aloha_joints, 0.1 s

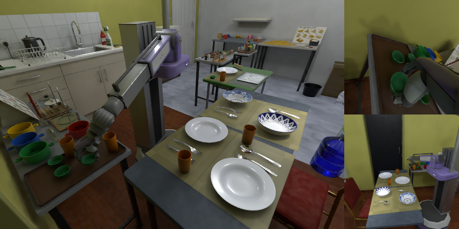R joints 83 75 235 -38 -63 79, 47 -757 43, 0 0 -100, -85 -53 0, 49, tips 15 13 122, 24 79 123, 6 77 123, -8 29 70, -17 30 61. Torso joints 693. Base. Camera 647 -1054 609, -41 74 -53, 89 46 -3
[1.449, 1.303, 0.235, -0.662, -1.095, 1.386, 0.53, 0.015, 0.013, 0.122, 0.024, 0.079, 0.123, 0.006, 0.077, 0.123, -0.008, 0.029, 0.070, -0.017, 0.030, 0.061, 0.693, 0.000, 0.000, 0.000]

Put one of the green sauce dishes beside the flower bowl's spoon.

[1.450, 1.358, 0.225, -0.645, -1.138, 1.347, 0.37, 0.016, 0.029, 0.120, 0.023, 0.070, 0.123, 0.006, 0.069, 0.121, -0.008, 0.028, 0.066, -0.017, 0.030, 0.058, 0.693, 0.000, 0.000, 0.000]
